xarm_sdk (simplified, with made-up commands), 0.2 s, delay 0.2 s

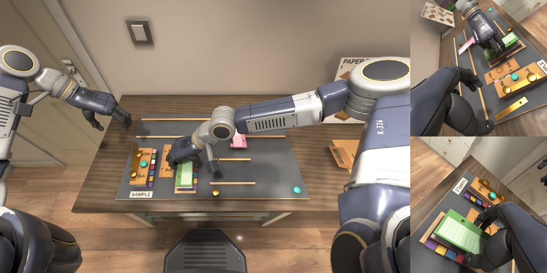R 362 71 956, 0 1 -100, 0 100 1, 49, tips 15 14 124, 24 78 126, 6 78 126, -10 42 56, -22 41 52. L 440 294 1069, 0 0 -100, -9 100 0, 63, tips 15 -8 124, 24 -86 125, 7 -86 126, -10 -41 66, -21 -39 59. Base. Head 0 54. Camera 107 1 1479, 58 0 -81, 0 -100 0
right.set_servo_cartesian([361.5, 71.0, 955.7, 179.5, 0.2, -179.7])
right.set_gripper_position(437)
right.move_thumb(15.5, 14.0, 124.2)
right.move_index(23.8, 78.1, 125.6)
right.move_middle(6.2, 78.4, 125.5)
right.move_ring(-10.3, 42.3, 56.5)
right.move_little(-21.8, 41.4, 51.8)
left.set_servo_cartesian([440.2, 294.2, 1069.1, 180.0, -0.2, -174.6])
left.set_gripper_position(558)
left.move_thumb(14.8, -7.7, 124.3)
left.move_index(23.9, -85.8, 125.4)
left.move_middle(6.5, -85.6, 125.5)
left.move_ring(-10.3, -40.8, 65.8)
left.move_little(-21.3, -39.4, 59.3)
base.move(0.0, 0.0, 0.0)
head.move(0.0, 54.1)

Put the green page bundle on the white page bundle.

right.set_servo_cartesian([361.8, 69.8, 952.3, 179.5, 0.1, -179.7])
right.set_gripper_position(307)
right.move_thumb(16.2, 22.8, 123.2)
right.move_index(23.4, 73.8, 124.6)
right.move_middle(6.1, 74.9, 124.1)
right.move_ring(-10.6, 41.8, 56.9)
right.move_little(-21.1, 40.5, 52.6)
left.set_servo_cartesian([440.2, 294.1, 1069.1, 180.0, -0.2, -174.6])
left.set_gripper_position(559)
left.move_thumb(14.9, -8.4, 124.3)
left.move_index(23.9, -86.0, 125.4)
left.move_middle(6.5, -85.8, 125.5)
left.move_ring(-10.3, -40.7, 65.1)
left.move_little(-20.9, -39.4, 59.4)
base.move(0.1, 0.1, 0.0)
